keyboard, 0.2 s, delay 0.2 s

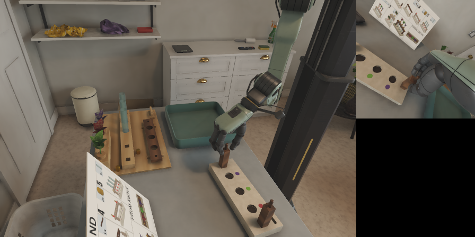R 195 543 624, -2 100 0, -93 -2 -35, 32, tips 19 29 149, 31 81 150, 8 81 150, -13 51 69. Base. Camera 671, 2 56 83, 100 -3 0

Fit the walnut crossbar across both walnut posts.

> a29 r14 w16 e1 z26 thumb 0 -1 0 index 0 2 0 middle 0 2 0 ring 0 -1 3
